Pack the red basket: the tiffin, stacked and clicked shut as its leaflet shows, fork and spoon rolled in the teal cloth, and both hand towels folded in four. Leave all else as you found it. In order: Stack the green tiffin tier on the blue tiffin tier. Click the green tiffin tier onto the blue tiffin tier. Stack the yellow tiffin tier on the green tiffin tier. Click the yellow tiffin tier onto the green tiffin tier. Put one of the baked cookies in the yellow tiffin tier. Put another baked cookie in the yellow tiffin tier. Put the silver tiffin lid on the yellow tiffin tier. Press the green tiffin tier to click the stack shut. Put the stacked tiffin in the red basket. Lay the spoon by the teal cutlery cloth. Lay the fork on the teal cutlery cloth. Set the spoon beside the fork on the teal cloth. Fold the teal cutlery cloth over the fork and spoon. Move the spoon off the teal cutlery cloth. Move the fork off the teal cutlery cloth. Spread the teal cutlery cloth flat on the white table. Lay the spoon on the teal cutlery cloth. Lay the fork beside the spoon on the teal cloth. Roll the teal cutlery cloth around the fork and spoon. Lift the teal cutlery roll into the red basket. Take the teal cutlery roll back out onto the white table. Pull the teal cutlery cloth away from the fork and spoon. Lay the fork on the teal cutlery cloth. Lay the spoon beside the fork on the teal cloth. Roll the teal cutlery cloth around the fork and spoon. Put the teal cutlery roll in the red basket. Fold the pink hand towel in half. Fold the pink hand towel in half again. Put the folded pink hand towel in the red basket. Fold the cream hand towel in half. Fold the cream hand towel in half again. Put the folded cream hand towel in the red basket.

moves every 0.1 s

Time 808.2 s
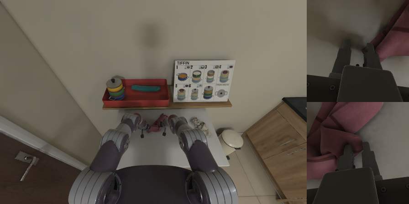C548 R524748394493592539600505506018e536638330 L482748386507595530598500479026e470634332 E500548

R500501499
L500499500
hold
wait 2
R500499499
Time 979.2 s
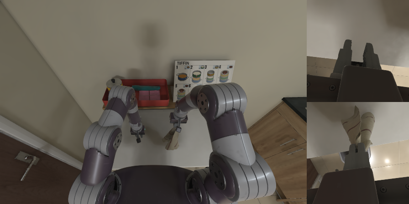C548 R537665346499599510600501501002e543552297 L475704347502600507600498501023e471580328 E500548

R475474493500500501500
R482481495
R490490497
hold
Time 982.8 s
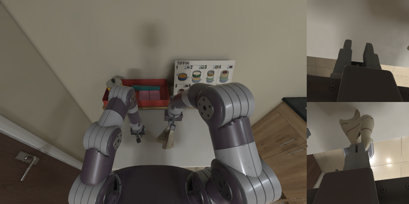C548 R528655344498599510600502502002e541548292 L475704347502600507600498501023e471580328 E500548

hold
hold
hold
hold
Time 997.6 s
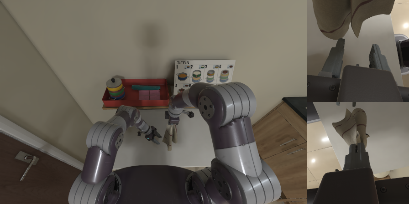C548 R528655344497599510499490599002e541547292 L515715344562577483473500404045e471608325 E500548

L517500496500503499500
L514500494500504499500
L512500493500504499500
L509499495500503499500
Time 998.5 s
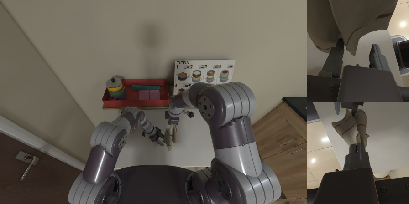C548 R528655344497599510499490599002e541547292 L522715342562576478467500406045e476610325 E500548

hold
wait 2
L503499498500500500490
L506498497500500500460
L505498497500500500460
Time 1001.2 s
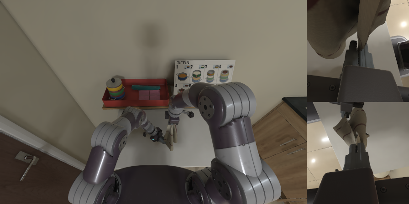C548 R528655344497599510499490599002e541547292 L524715341562576479467501406006e477610324 E500548

hold
hold
hold
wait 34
R500499499500504500500 L495497500502498500500
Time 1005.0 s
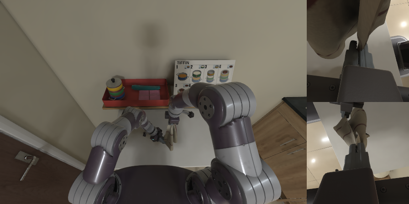C548 R528655344497599510499490599002e541547292 L524715341562576479467501406006e477610324 E500548

R500500499500508501500 L490495500504497500500
R500500498500512501500 L483492499507496500500
R500500497500515501500 L478490499509495500500
R500500497500517502500 L476487499510494501500
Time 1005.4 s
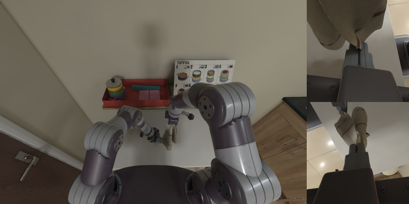C548 R528655344497599510515490598002e541547292 L517712341563577490473509404006e473604322 E500548

R501501498500518502500 L477486499510494501500e484482483
R501502498500518502500 L478485500510494501500
R501502498500518501500 L477485500509494501500
R501502498499518501500 L477484499508493503500
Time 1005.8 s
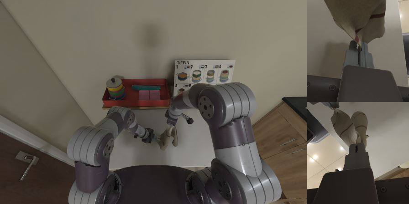C548 R528656344497599511537491592002e541547292 L509707341562578504480521404006e466596315 E500548

R501502498499518502500 L476484499508493505500
R501503497500518502500 L475483498507493507500
R501504496500518502500 L475481498506493508500
R501504496500518502500 L476479498506493509500
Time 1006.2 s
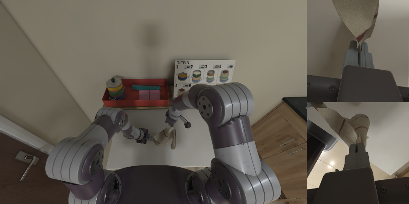C548 R529657343498599510560493580002e541548293 L498700341555582519488530405006e462587306 E500548

R501504497500518502500e500502501 L476478499506493509500e495473483
R500504497500518502500e500502500 L477477499506493508500e496473485
R500505497500517502500e500501499 L478477500505493508500e497474484
R500505496500517502500 L481477499504493509500
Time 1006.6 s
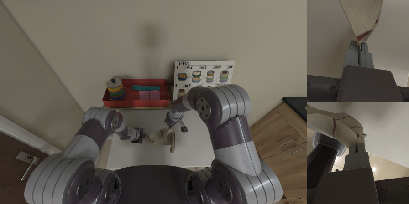C548 R529661342497599510581496559002e541550293 L487691340540586532494538408006e460577298 E500548

R501504496500518502500 L483476499503493508500
R501504496500518502500 L484476498501493508500
R500505496500518502500 L485475498500494508500
R500505496499517502500 L487474498499494508500
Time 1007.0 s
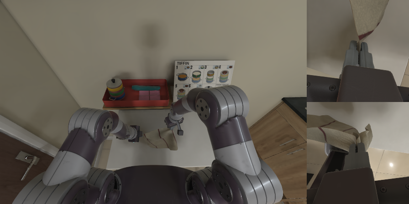C548 R529663341497599511593499536002e541551294 L480681340527589538499539408006e460567290 E500548

R500505496499517502500 L487474499498494508500
R500505496500518502500 L489474499498494508500
R500505496500518502500 L490474499498495507500
R500504496500514501500 L493477499499495506500
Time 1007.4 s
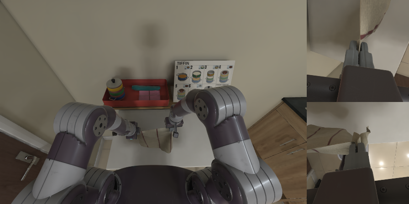C548 R529665340497599510599501514002e541552295 L475671339515592537502537407006e460556286 E500548

R500503497500510501500 L495483499499496505500
L498491499
R501500499500502500500
hold
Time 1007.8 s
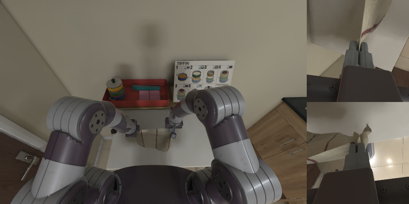C548 R529667339497599511600503502002e541552295 L473666338509593536504536407006e461552285 E500548

hold
hold
hold
hold
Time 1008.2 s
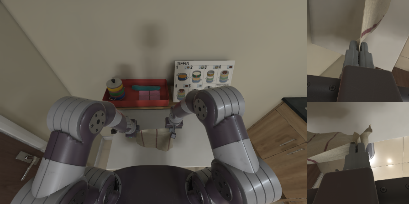C548 R529667339497599511600503501002e541552295 L474666338509593536504536407006e461552285 E500548

hold
hold
hold
hold
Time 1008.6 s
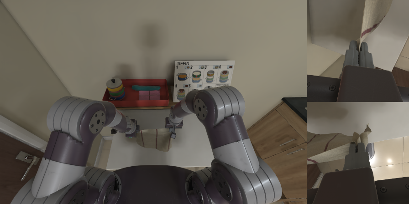C548 R529667339497599510600503501002e541552295 L474666338509593536504536407006e461552285 E500548

hold
hold
hold
hold
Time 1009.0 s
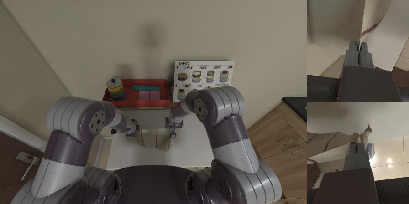C548 R529667339497599511600503501002e541552295 L474666338509593536504536407006e461552285 E500548

hold
hold
hold
hold
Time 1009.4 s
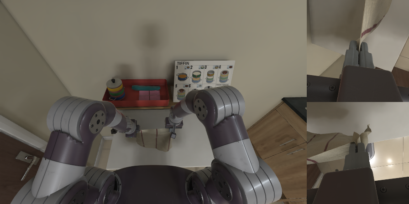C548 R529667339497599510600503501002e541552295 L474666338509593536504536407006e461552285 E500548

hold
hold
hold
hold
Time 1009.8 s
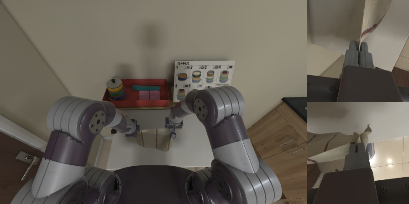C548 R529667339497599511600503501002e541552295 L474666338509593536504536407006e461552285 E500548

hold
hold
hold
hold
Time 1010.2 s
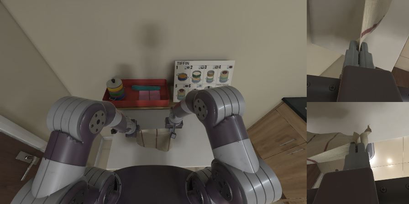C548 R529667339497599510600503501002e541552295 L474666338509593536504536407006e461552285 E500548

hold
hold
hold
hold
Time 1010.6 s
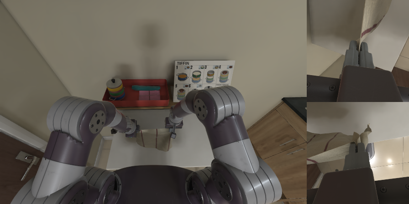C548 R529667339497599510600503501002e541552295 L474666338509593536504536407006e461552285 E500548

hold
hold
hold
hold
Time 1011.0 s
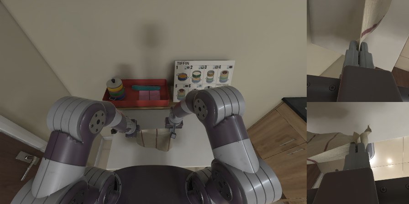C548 R529667339497599510600503501002e541552295 L474666338509593536504536407006e461552285 E500548

hold
hold
hold
hold
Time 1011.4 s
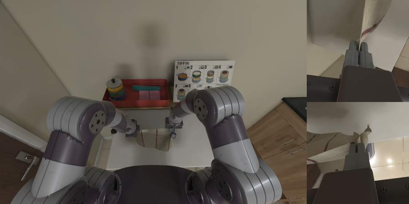C548 R529667339497599511600503501002e541552295 L474666338509593536504536407006e461552285 E500548

hold
hold
hold
hold
hold
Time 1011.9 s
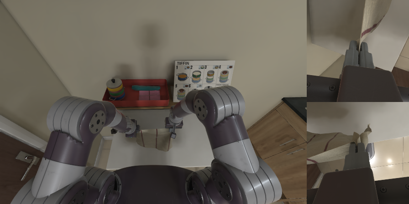C548 R529667339497599510600503501002e541552295 L474666338509593536504536407006e461552285 E500548

hold
hold
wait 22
R502499499 L501499499
R506500499500498499500 L506500497499499499500
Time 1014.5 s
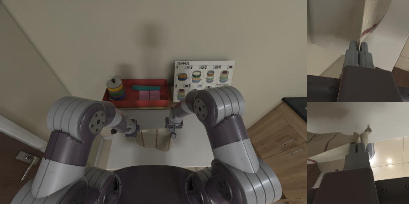C548 R529667339497599511600503501002e541552295 L474666338509593536504536407006e461552285 E500548

R512502499500496499500 L513501494498497497500
R520505499500494498500 L521504490498495496500
R526506499500492498500 L527506487497493494500
R528506499500491498500 L530506485496493493500
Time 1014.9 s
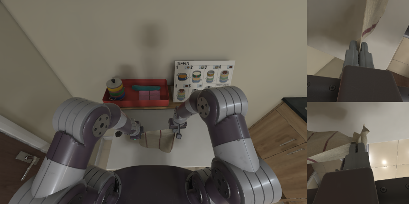C548 R536668339498599510599501510002e544553296 L481668335511593534512533406006e464553284 E500548

R528506499500492497500 L531506484496493493500
R527507499500492496500 L531507484496493494500
R526507499501492496500 L530507484496493494500
R525506500500492497500 L529507483495493494500
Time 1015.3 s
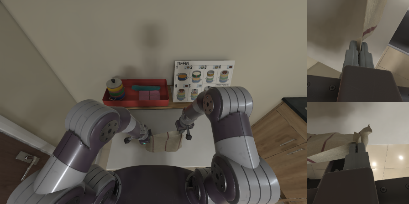C548 R547672339500599510598498522002e549554298 L494671329515594530524526406006e469555284 E500548

R525506500500492497500 L529507483495493495500
R525506500500492497500 L529507483494493495500
R524507499499492497500 L529507483494493495500
R524507500499492498500 L529508483494492496500
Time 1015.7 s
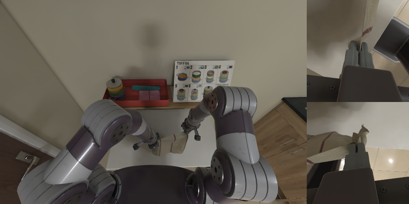C548 R557675340501600509594496534002e553557301 L506674323519595525535517408006e476557285 E500548

R523507500499492498500 L528508483495492496500
R519505500500493498500 L523506485496494496500
R513503499500495498500 L516505487497496497500
R506501499 L508503492498498498500
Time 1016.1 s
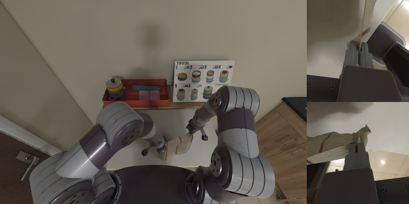C548 R564677340502600508590495542002e558559303 L515676318521596521543510410006e482559285 E500548

hold
hold
hold
R500499500
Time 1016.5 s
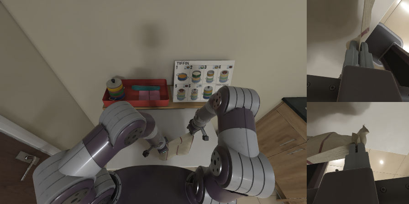C548 R566677340502600508590494544002e558559303 L517677317521596520544509411006e484559286 E500548

hold
hold
hold
hold
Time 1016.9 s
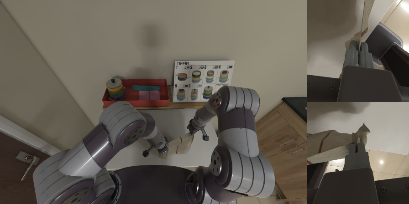C548 R566677340502600508590495544002e558559303 L517677317521596520544509411006e484559286 E500548

hold
hold
hold
hold
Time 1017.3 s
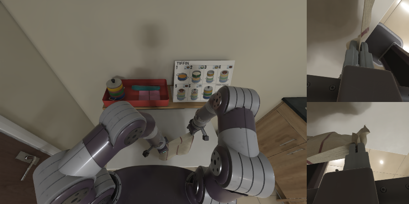C548 R566677340502600508590495544002e558559303 L517677317521596520544509411006e484559286 E500548

hold
hold
hold
hold
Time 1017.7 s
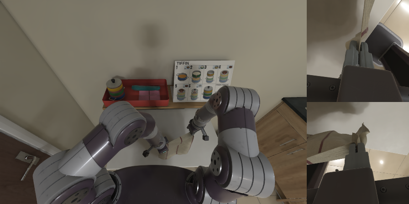C548 R566677340502600508590495544002e558559303 L517677317521596520544509411006e484559286 E500548

hold
hold
hold
hold
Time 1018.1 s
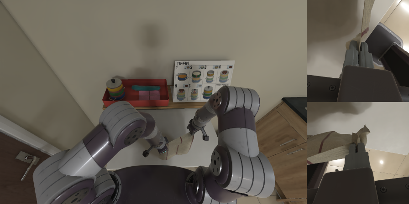C548 R566677340502600508590495544002e558559303 L517677317521596520544509411006e484559286 E500548

hold
hold
hold
hold
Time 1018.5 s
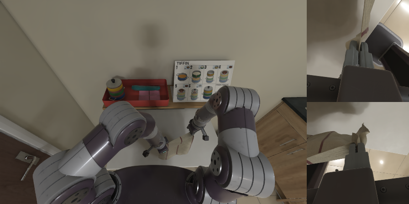C548 R566677340502600508590495544002e558559303 L517677317521596520544509411006e484559286 E500548

hold
hold
hold
hold
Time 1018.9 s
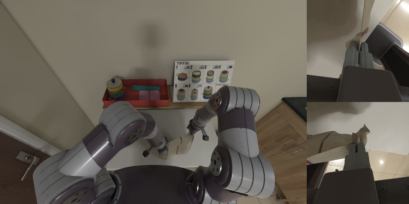C548 R566677340502600508590495544002e558559303 L517677317521596520544509411006e484559286 E500548

hold
hold
hold
hold
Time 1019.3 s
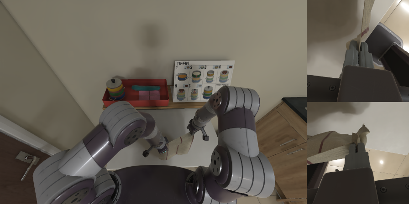C548 R566677340502600508590495544002e558559303 L517677317521596520544509411006e484559286 E500548

hold
hold
hold
hold
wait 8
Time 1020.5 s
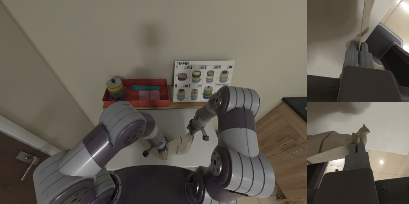C548 R566677340502600508590495544002e558559303 L517677317521596520544509411006e484559286 E500548

hold
hold
hold
hold
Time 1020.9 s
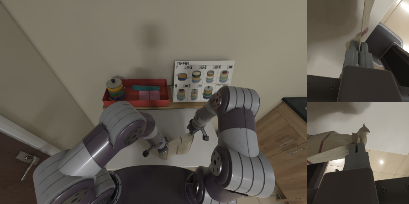C548 R566677340502600508590495544002e558559303 L517677317521596520544509411006e484559286 E500548

hold
hold
hold
hold
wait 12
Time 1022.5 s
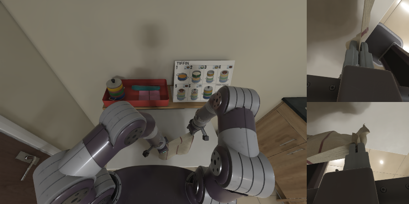C548 R566677340502600508590495544002e558559303 L517677317521596520544509411006e484559286 E500548

hold
hold
hold
hold
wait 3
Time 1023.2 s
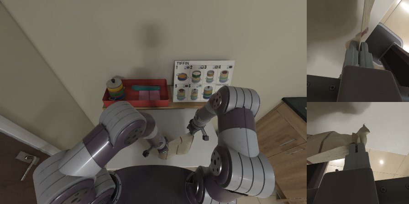C548 R566677340502600508590495544002e558559303 L517677317521596520544509411006e484559286 E500548

hold
hold
hold
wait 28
R499503499 L499503498
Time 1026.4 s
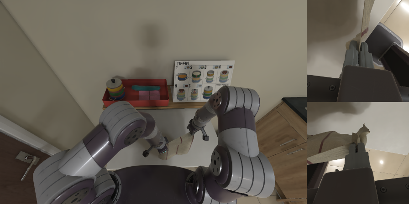C548 R566678340502600508590495544002e558559303 L517677317521596520544509411006e484559286 E500548

R498508499 L498508498
R496513499 L498514499
R495517500 L498517499
R494520501501500500500 L497520500
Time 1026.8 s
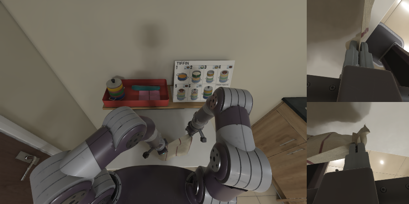C548 R565683340502600508590494543002e558563307 L517682317521596520544509411006e484564286 E500548

R493520503502500500500 L496520502
R491520510503500500500 L494521510501499501500
R490520518504500500500 L491520518
R488517523505500500500 L488517524502500501500
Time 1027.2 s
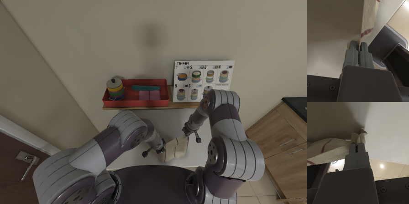C548 R562692345502599511590493543002e557570313 L515691321520596521545510411006e484573289 E500548

R486514527506500500500 L486514528502500502500
R485512529507500500500 L485512529502499502500
R485511530507500500500 L485512530503499502500
R485512527507500500500 L486513529
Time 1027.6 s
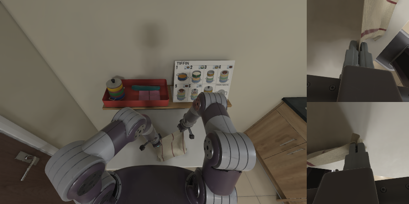C548 R556698356502598519590490542002e553578317 L509697333517596523545513412006e482579297 E500548

R486514526507500500500 L486515526503500501500
R487517524508500501500 L487517525503500501500
R489519523508500501500e495522514 L488519524503500501500
R490521521507500500500 L489521522502499501500
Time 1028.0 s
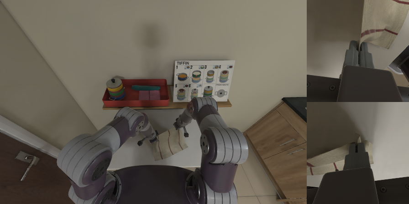C548 R550706368500595530590487541002e550587321 L503705344515595526545517412006e480586304 E500548

R490522520507500500500e495527507 L490522521502499501500
R491522518507500500500 L491523519502500501500
R492525516506500500500 L492525517503500501500
R492526516505500499500 L492527516
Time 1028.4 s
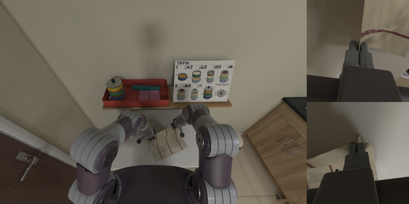C548 R546717376499593537590485541002e548600322 L499716352513595528545519413006e479597309 E500548

R493526515505500500500 L492527515
R493527515505500500500 L492527516502500501500
R492526516505500501500 L492527516
R492525516505500501500 L491526516502500501500
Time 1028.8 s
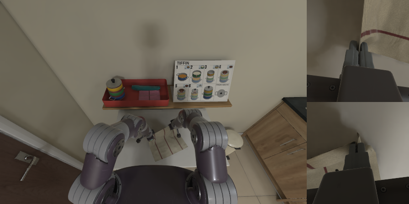C548 R543727382499591542590483540002e546613325 L496726358512595529545521413006e478609313 E500548

R492524516505500501500 L491525517502499500500
R492524516505500501500 L492524516502499500500
R492523516505500501500 L492523516502500501500
R492520515504500500500 L492522516502500501500
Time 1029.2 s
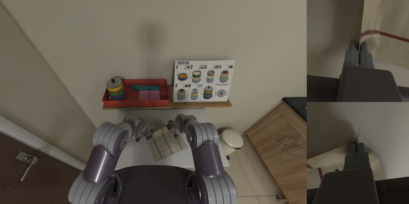C548 R539739389497588548590482539002e545627326 L493738366511594531545523414006e476620318 E500548

R493518514504500500500 L492520515502500500500
R494516512504499501500 L493517513502500500500
R495514510 L493514513503500500500
R497509507503500500500 L494510510
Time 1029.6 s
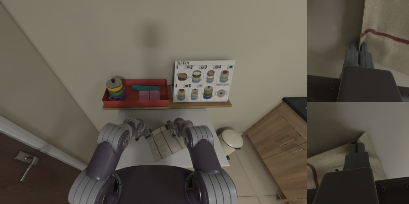C548 R537745394496586551590481539002e543638325 L490744371511594533545525414006e474629321 E500548

R498506504 L496507506
Re501505502 L498503503
R500500500e502502502
Re502500501 L500499500
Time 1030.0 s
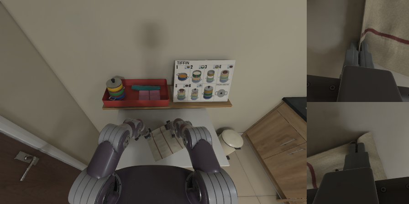C548 R536747396496585553590480538002e543640326 L489746373511594534545526414006e473631322 E500548

Re502500501
Re502500501
Re502501500
Re502501500
Re502501500
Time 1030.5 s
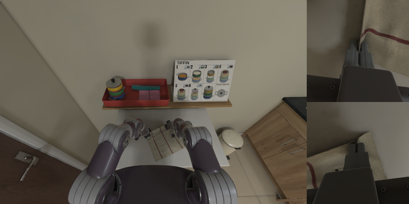C548 R536746396496585553590480538002e543640326 L489746373511594534545526414006e473631322 E500548

hold
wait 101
R501499499500500501520 L500499499500500501516
hold
hold
